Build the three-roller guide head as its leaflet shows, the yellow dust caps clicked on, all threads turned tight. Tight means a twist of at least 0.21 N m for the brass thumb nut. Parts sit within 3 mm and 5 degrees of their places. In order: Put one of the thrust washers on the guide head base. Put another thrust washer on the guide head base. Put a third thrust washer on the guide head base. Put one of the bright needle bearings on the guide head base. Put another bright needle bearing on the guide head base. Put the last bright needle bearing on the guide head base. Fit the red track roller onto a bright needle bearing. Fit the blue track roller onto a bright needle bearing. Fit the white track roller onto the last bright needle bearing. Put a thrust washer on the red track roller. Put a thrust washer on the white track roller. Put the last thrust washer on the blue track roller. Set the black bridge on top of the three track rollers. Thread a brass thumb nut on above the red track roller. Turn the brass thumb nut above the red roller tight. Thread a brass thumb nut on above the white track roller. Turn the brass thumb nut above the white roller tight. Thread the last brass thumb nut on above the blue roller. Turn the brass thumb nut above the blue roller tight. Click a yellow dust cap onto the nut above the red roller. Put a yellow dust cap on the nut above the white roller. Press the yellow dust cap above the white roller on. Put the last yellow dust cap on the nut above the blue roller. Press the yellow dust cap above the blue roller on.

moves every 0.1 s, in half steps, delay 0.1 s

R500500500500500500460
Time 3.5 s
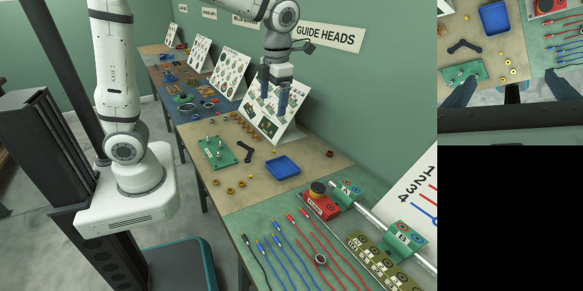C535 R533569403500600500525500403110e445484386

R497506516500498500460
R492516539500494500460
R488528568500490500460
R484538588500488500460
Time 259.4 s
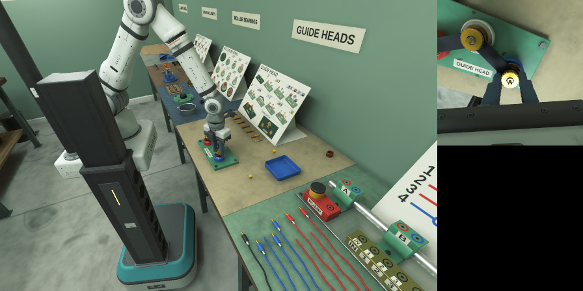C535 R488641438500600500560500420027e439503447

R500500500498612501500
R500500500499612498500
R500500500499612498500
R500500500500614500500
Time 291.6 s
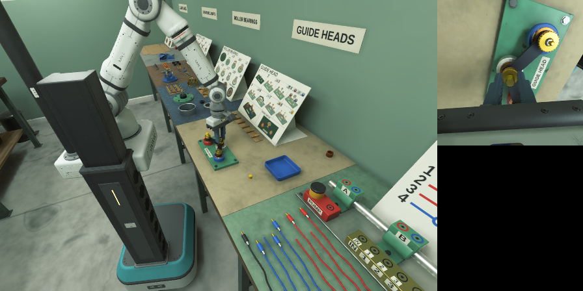C535 R490638457500600500428500431022e438502458

R500478500
R500480500
R500488500
hold
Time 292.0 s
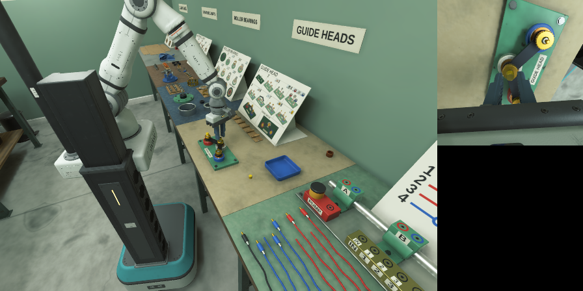C535 R490634457500600500428500431022e435500458

hold
R500500500500500500478
hold
hold
hold
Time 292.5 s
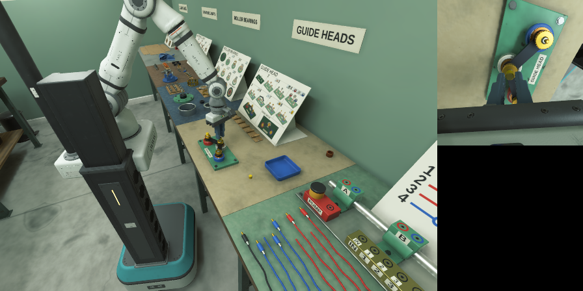C535 R490634457500600500428500431006e435500458

hold
hold
R500504500
R500514500
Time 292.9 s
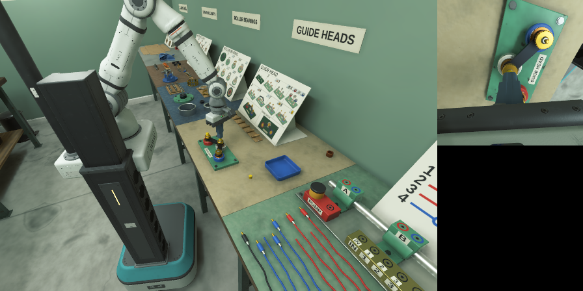C535 R490634457500600500428500431000e436500458

R500520500
R500526500
R498528501
R500528500
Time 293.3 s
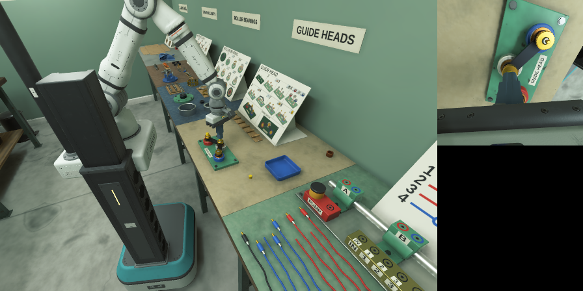C535 R490635457500600500428500431000e436500458

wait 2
R500518500
R500510500
R500502500
R500496500500500500522
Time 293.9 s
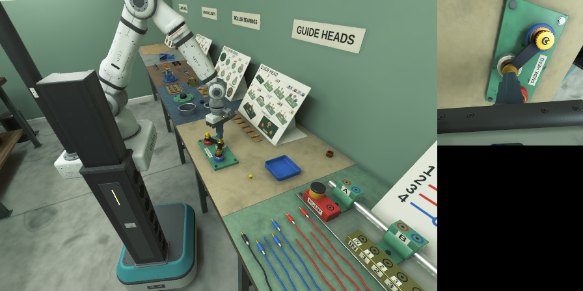C535 R490635457500600500428500431000e436500458

R500494500
hold
hold
hold
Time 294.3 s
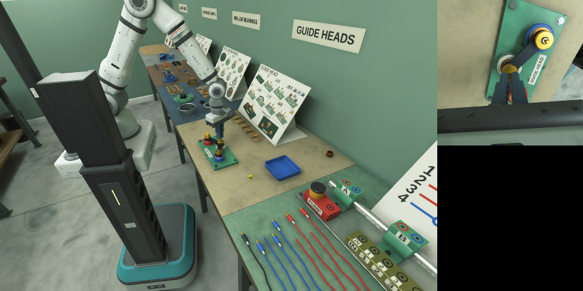C535 R490634457500600500428500431015e436500458

hold
R500502500
R501512502
R501520502
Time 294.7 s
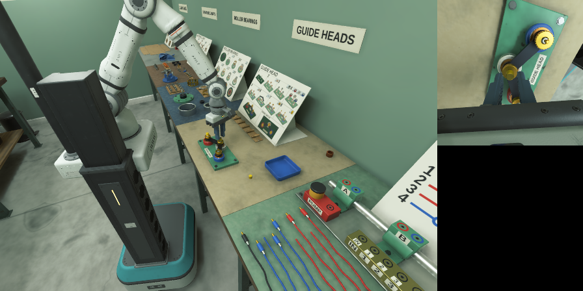C535 R490634457500600500428500431022e436500458

R500516500
hold
hold
R500500500500500500484
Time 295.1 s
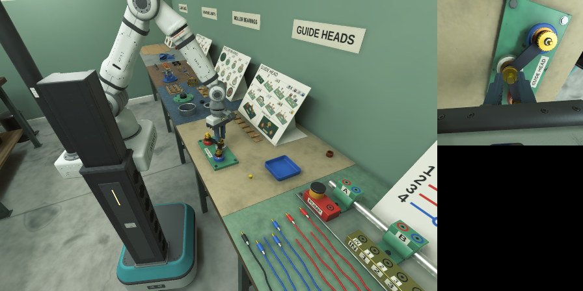C535 R490637457500600500428500431022e438501458

hold
hold
hold
hold
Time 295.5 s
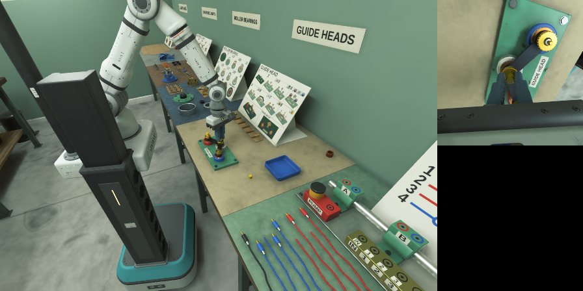C535 R490637457500600500428500431013e438502458

hold
hold
hold
R500498500
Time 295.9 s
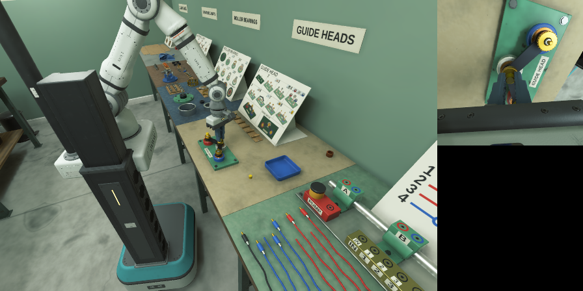C535 R490637457500600500428500431013e438502458

hold
hold
R500496500500500500510
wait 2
R498500501
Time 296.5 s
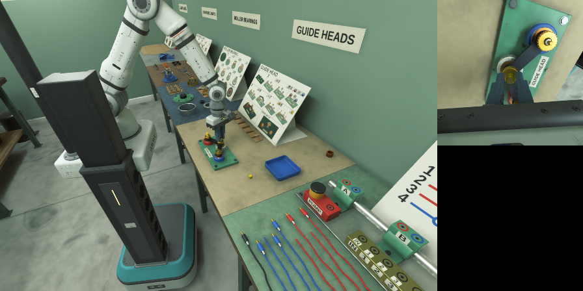C535 R490637457500600500428500431023e437501458

R500490500
R500468500
R507450489500500500503
R519444470
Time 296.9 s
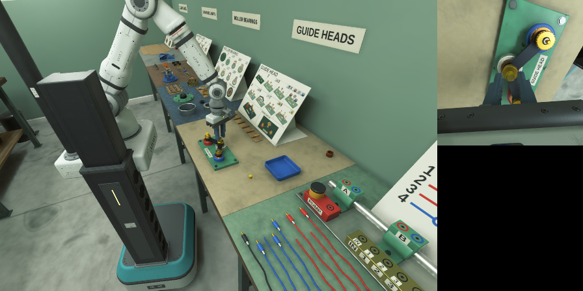C535 R490632457500600500428500431026e433499457

R537454447
R549474428
R554490418
R555498415
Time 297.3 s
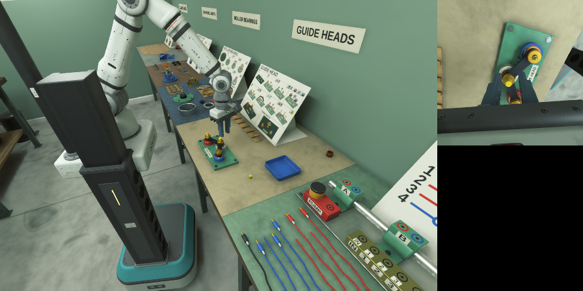C535 R499624445500600501428500431026e435500451

R557500414
R557502414
R556506417
R554516418
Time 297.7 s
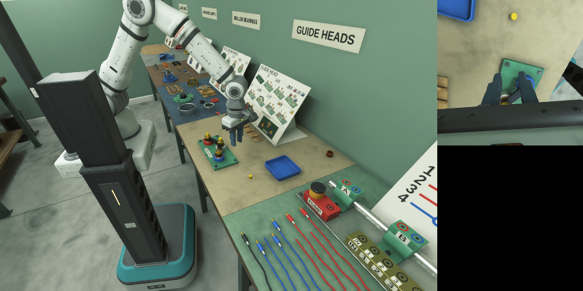C535 R511624426499600501428500431026e442507442

R547532429
R536552445
R520566467
R508572487
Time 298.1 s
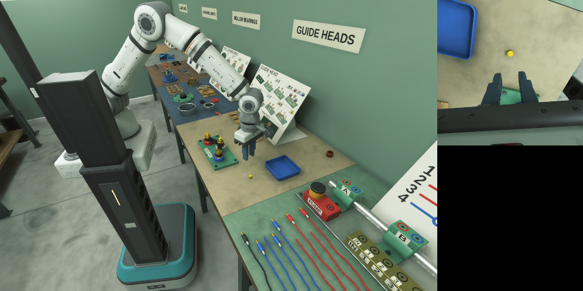C535 R520632412499600501428500431026e451518434

R503566497
R500552500
R500534500
hold
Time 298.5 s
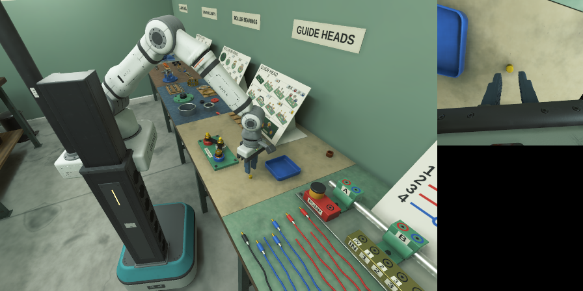C535 R520645411499600500428500431026e456524433

R501502502
hold
hold
R500514500
